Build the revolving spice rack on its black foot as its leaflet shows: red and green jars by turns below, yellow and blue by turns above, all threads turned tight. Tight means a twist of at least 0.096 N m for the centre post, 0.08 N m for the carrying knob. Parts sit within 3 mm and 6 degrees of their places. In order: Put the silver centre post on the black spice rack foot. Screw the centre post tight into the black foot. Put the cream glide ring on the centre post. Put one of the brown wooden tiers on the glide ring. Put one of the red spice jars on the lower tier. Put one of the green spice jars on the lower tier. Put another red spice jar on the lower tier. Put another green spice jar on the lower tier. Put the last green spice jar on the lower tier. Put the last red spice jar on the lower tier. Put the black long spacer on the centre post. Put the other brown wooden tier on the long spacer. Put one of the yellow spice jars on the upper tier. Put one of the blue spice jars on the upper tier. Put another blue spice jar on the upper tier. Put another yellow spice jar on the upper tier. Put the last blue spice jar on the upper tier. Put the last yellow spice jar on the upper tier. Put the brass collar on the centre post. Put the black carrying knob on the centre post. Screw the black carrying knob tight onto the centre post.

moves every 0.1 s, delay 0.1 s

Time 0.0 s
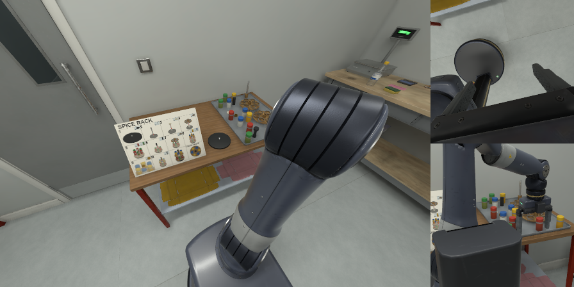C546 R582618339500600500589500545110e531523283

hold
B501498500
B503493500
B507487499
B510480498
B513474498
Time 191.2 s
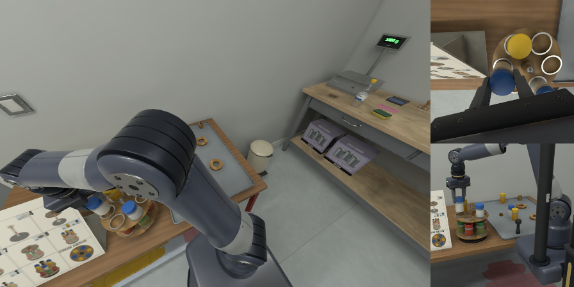C546 R399622297494600507576500566041e481532280

hold
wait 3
R502499501
hold
R501499501
hold
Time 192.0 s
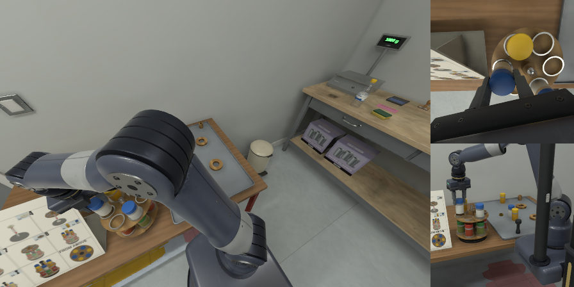C546 R399622298494600507576500566041e481532280

hold
hold
R502501500
R502503499
R501504499
R501504499
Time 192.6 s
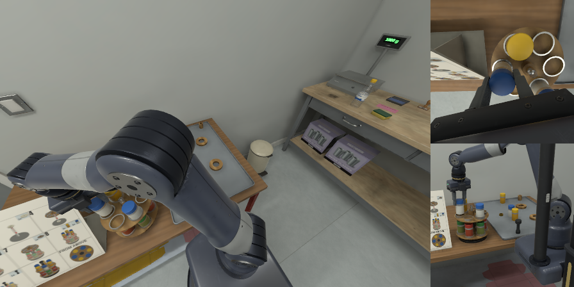C546 R400623298494600507576500566041e480533280

R501504500
R501504500
R501504500
R502504500
R501504500
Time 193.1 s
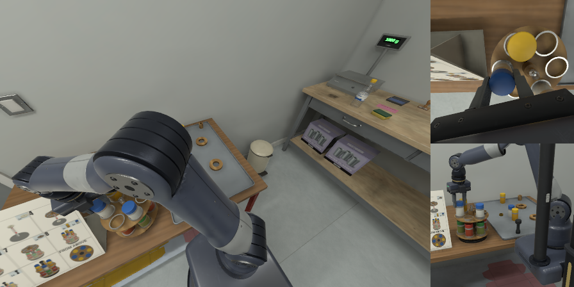C546 R400626297494600507576500566041e480533280

R501504500
hold
R501500500500500500510
R501500500500500500509
hold
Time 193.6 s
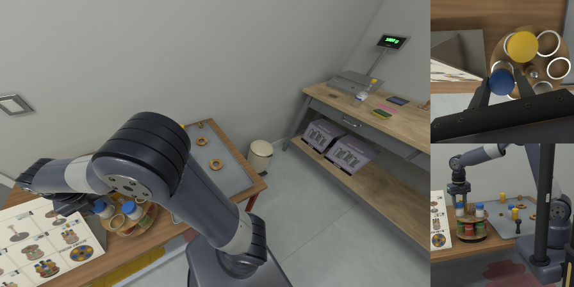C546 R400627297494600507576500566050e479533280

hold
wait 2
R502487500
R503474501
R508467507500501500500
R515470514
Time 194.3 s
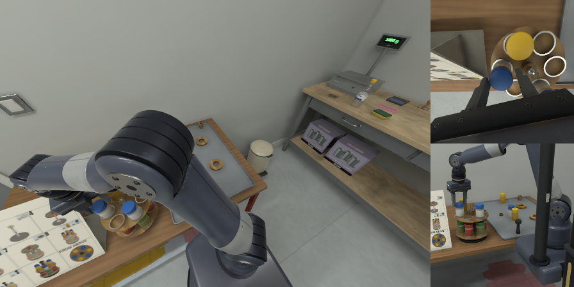C546 R400620298494600507576500565050e483531280

R525482524499502499500
R534496532499503499500
R539509537499503499500
R540514538499503499500
R540518538499503499500
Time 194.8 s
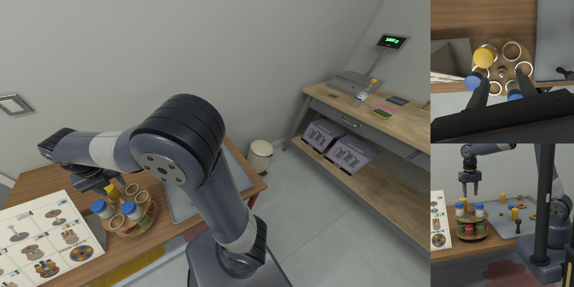C546 R416617314496600505578500562050e494527284

R540519537499503499500
R541519538499504499500
R541519539499504499506
R541519539499503499500
R540518537500503499500
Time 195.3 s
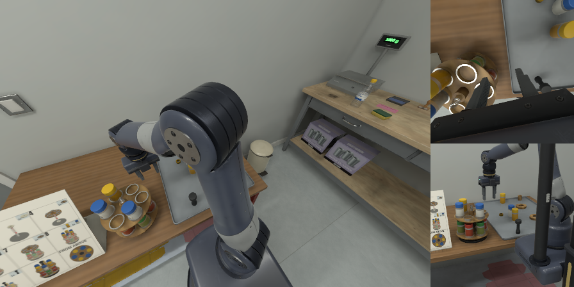C546 R438627334497600502582501557056e499527290

R539518537500503499500
R539519537499503499500
R540520538499503499500
R538520536500503499500
R533520531500503498500
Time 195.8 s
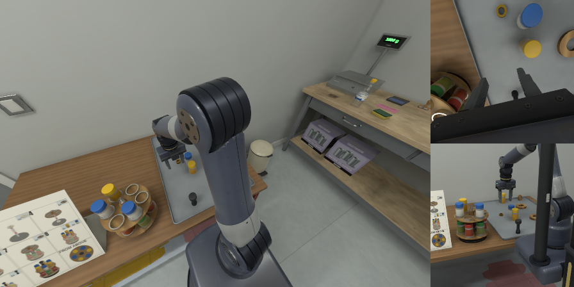C546 R459638355499600501585501552056e501529301

R526518525
R518518517500501499500
R511517510500501500500
R505510504
R502503501
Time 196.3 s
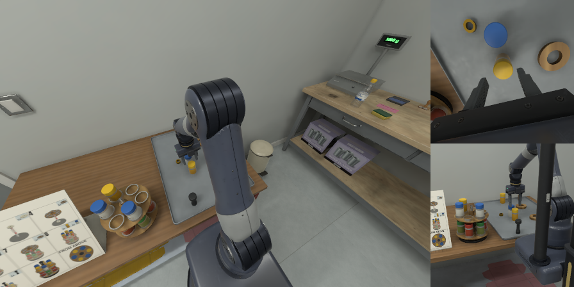C546 R469647364500600500587500550056e501533309

hold
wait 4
R500500499
hold
hold
hold
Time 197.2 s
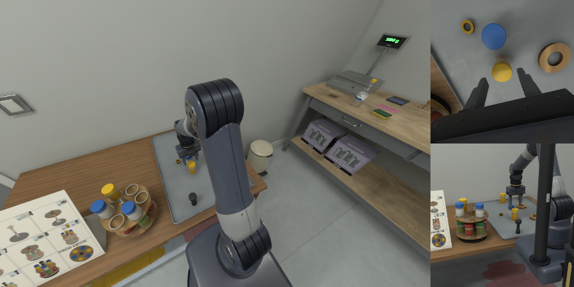C546 R469648365500600500587500549056e501533310

R500507500
R500515500
R500519500
R501518500
R501515499
R501511499
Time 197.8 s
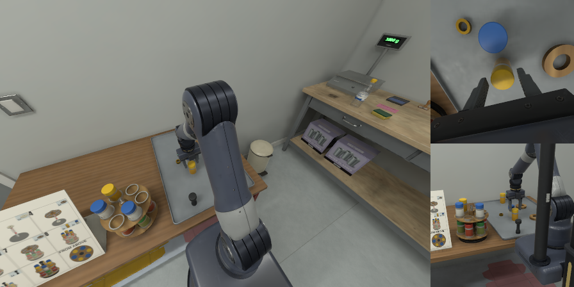C546 R469657365500600500587500549056e498536315

R501505500
hold
hold
R500499499500500500480
hold
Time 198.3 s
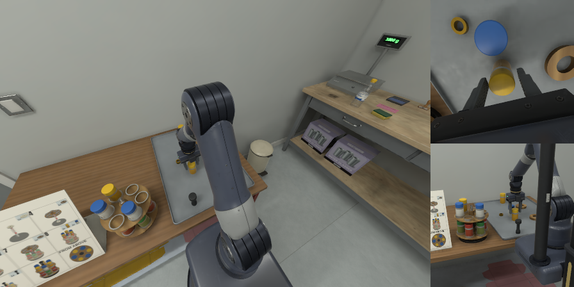C546 R469659365500600500587500549052e497537316

hold
R501500500
hold
R501500500500500500491
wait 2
R500488499
R499476497
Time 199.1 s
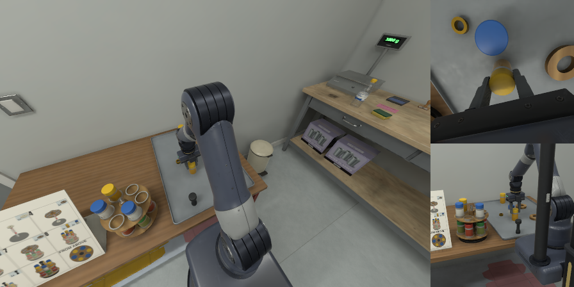C546 R469658365500600500587500550041e498536315

R494468491500499500500
R489465485500498500500
R483465477500497500500
R478468471500496500500
R474471466500495500500
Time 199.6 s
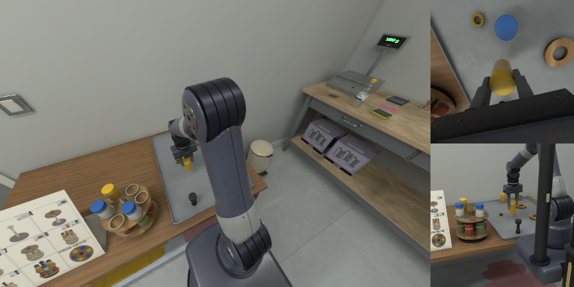C546 R463641357500600500585500553041e501529301

R471472462499494500500
R470475460499494500500
R469476460500494501500
R469477460500494501500
R469477460499494500500
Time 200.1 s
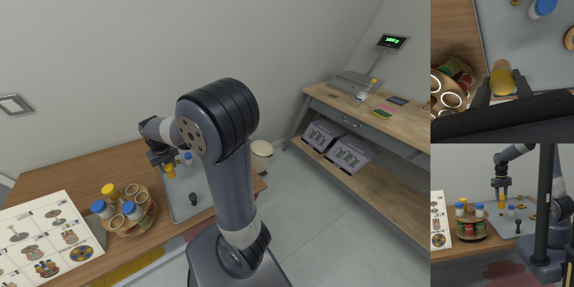C546 R448628338500600501580499561041e502526290

R470479461499494500500
R469480461499494501500
R472486464500495501500
R478495471500496500500
R485506481
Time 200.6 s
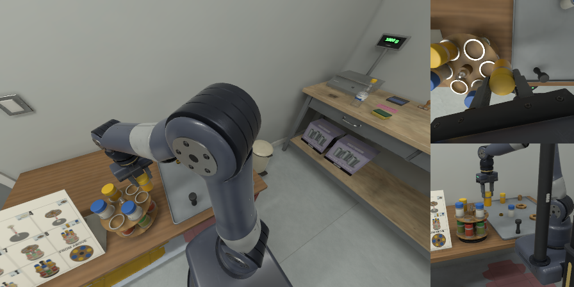C546 R430618316500600501572499569041e500525282

R492513490499499500500
R498510496499499501500
hold
hold
hold
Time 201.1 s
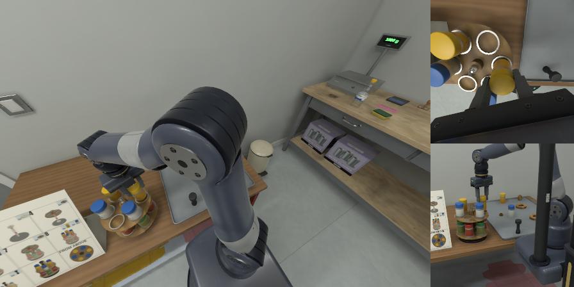C546 R427622311500600500571500571041e498526282

hold
R501500500
R501501500
R500502500
R500503499
R501504499
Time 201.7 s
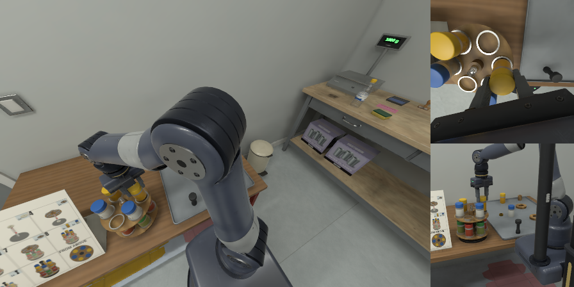C546 R427623311500600500571500571041e497526283

R501504500
R501504500
R501504500
R501504500
R501504500
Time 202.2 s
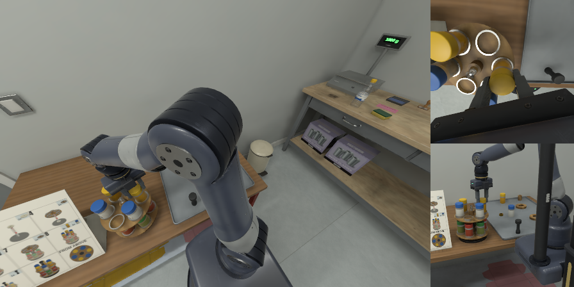C546 R427626311500600500571500571041e496526283

R501504500
R501503500
hold
R501500500500500500510
R501499500500500500509
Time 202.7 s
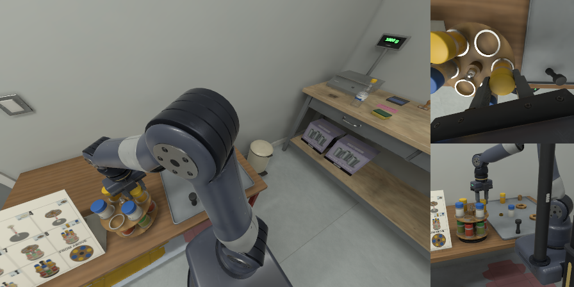C546 R427627311500600500571500571045e495527283

hold
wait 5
R502500501
hold
hold
hold
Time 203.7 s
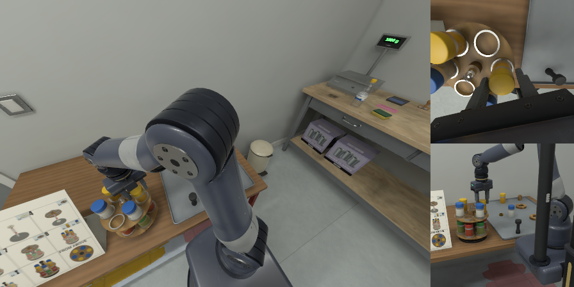C546 R427627311500600500571500571050e495527283

R501486500
R502473502
R507468510500501500500
R512474521500503500500
R519489535500504500500
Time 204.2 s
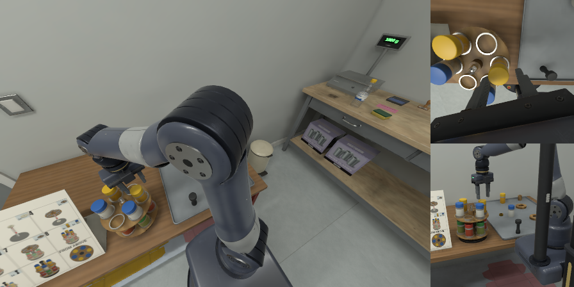C546 R429615316500600500572500569050e501525283

R524506545500505500500
R526518549500506500500
R526524550500506500500
R526526549501506499500
R526527550501506499500
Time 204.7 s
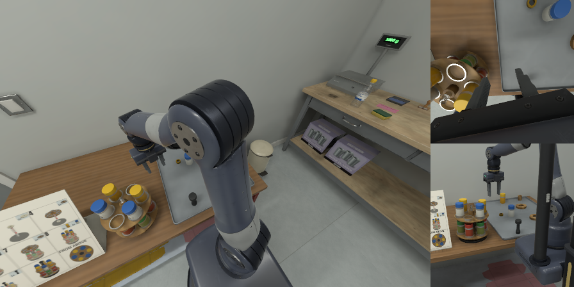C546 R442624341500600499579500561050e499527292

R526527549501505500500
R525526548501505500506
R526527549501506500500
R525527548501506500500
R522524542500505500500
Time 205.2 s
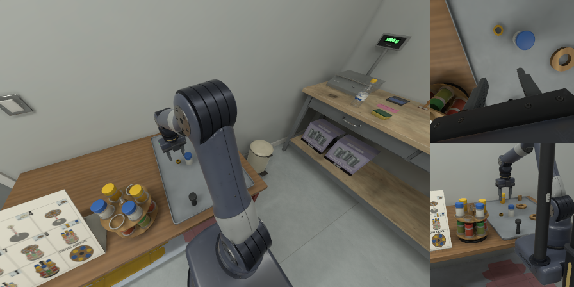C546 R456639368500600500585500553056e497534309

R519521536500504500500
R514519527501503500500
R509516518
R505509508
R502503502
